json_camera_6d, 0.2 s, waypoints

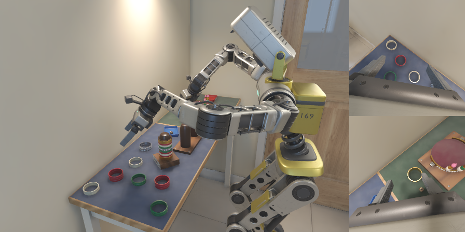R 57 -74 1441, -35 52 78, 80 -28 54, 76. L -187 73 958, -65 71 29, -4 -41 91, 110. Base. Camera 640, -3 -91 -41
{"right": {"position": [0.057, -0.074, 1.441], "rotation": [-0.494, -0.811, 0.315, 0.798, -0.277, 0.536], "gripper": 0.076}, "left": {"position": [-0.187, 0.073, 0.958], "rotation": [-0.763, -0.578, -0.291, -0.037, -0.409, 0.912], "gripper": 0.110}, "base": [0.000, 0.000, 0.000]}

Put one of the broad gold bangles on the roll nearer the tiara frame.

{"right": {"position": [0.058, -0.064, 1.471], "rotation": [-0.292, -0.883, 0.367, 0.933, -0.179, 0.313], "gripper": 0.076}, "left": {"position": [-0.187, 0.074, 0.958], "rotation": [-0.767, -0.570, -0.293, -0.041, -0.413, 0.910], "gripper": 0.110}, "base": [0.000, 0.000, 0.000]}
